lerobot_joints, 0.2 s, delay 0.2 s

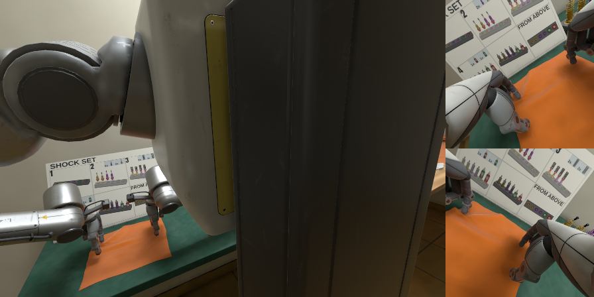R joints 40 5 -81 99 6 -94 96, 458 151 34, -8 9 -99, 100 -2 -8, 34, tips 13 16 134, 16 87 135, 7 47 80, -11 44 71. L joints 16 72 -63 125 11 -50 82, 460 323 34, -8 -9 -99, -100 2 8, 33, tips 13 -18 134, 16 -86 136, 7 -47 80, -11 -44 71. Torso joints 792. Base. Camera -235 195 482, 87 -43 -25, -46 -89 -6
{"right_j1.pos": 39.6, "right_j2.pos": 5.5, "right_j3.pos": -80.5, "right_j4.pos": 99.4, "right_j5.pos": 5.8, "right_j6.pos": -93.9, "right_j7.pos": 96.1, "right_grip.pos": 33, "right_thumb_x.pos": 13.0, "right_thumb_y.pos": 16.2, "right_thumb_z.pos": 133.9, "right_index_x.pos": 16.3, "right_index_y.pos": 86.8, "right_index_z.pos": 135.1, "right_middle_x.pos": 6.6, "right_middle_y.pos": 46.9, "right_middle_z.pos": 80.0, "right_ring_x.pos": -10.7, "right_ring_y.pos": 43.5, "right_ring_z.pos": 71.1, "left_j1.pos": 15.6, "left_j2.pos": 72.3, "left_j3.pos": -63.2, "left_j4.pos": 125.0, "left_j5.pos": 10.6, "left_j6.pos": -49.8, "left_j7.pos": 81.9, "left_grip.pos": 31, "left_thumb_x.pos": 13.2, "left_thumb_y.pos": -17.8, "left_thumb_z.pos": 134.0, "left_index_x.pos": 16.3, "left_index_y.pos": -86.0, "left_index_z.pos": 135.6, "left_middle_x.pos": 6.6, "left_middle_y.pos": -47.0, "left_middle_z.pos": 80.2, "left_ring_x.pos": -10.7, "left_ring_y.pos": -43.7, "left_ring_z.pos": 70.9, "t1.pos": 792.4, "forward.pos": 0.0, "left.pos": 0.0, "turn_left.pos": 0.0}

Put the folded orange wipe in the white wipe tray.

{"right_j1.pos": 38.9, "right_j2.pos": 5.1, "right_j3.pos": -82.1, "right_j4.pos": 99.9, "right_j5.pos": 3.0, "right_j6.pos": -95.1, "right_j7.pos": 97.5, "right_grip.pos": 27, "right_thumb_x.pos": 13.5, "right_thumb_y.pos": 20.7, "right_thumb_z.pos": 133.9, "right_index_x.pos": 16.3, "right_index_y.pos": 80.6, "right_index_z.pos": 135.4, "right_middle_x.pos": 6.6, "right_middle_y.pos": 46.9, "right_middle_z.pos": 80.0, "right_ring_x.pos": -10.7, "right_ring_y.pos": 43.5, "right_ring_z.pos": 71.2, "left_j1.pos": 13.1, "left_j2.pos": 72.4, "left_j3.pos": -62.2, "left_j4.pos": 125.3, "left_j5.pos": 6.6, "left_j6.pos": -48.8, "left_j7.pos": 83.1, "left_grip.pos": 28, "left_thumb_x.pos": 13.2, "left_thumb_y.pos": -18.8, "left_thumb_z.pos": 134.0, "left_index_x.pos": 16.3, "left_index_y.pos": -81.0, "left_index_z.pos": 135.6, "left_middle_x.pos": 6.6, "left_middle_y.pos": -47.0, "left_middle_z.pos": 80.3, "left_ring_x.pos": -10.7, "left_ring_y.pos": -43.7, "left_ring_z.pos": 70.6, "t1.pos": 792.5, "forward.pos": 0.0, "left.pos": 0.1, "turn_left.pos": 0.0}
